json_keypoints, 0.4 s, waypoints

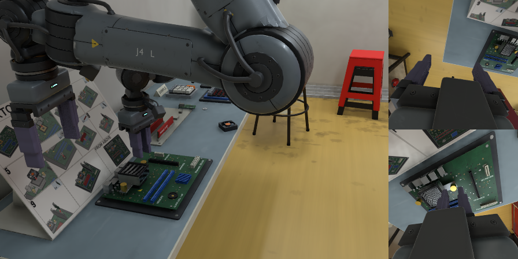R 210 -83 83, 0 0 -100, -31 -95 0, 22. L 212 242 265, 0 0 -100, 0 -100 0, 94. Base. Camera -187 721 550, 27 -86 -42, -96 -27 -5
{"right": {"points": [210.7, -83.6, 202.5, 217.0, -63.1, 82.5, 204.0, -103.5, 82.5]}, "left": {"points": [211.9, 241.6, 384.9, 211.9, 184.6, 264.9, 211.9, 298.6, 264.9]}, "base": [0.0, 0.0, 0.000]}

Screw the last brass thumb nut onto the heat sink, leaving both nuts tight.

{"right": {"points": [210.6, -84.2, 171.4, 213.5, -74.2, 51.4, 207.3, -93.6, 51.4]}, "base": [0.1, -0.2, 0.001]}
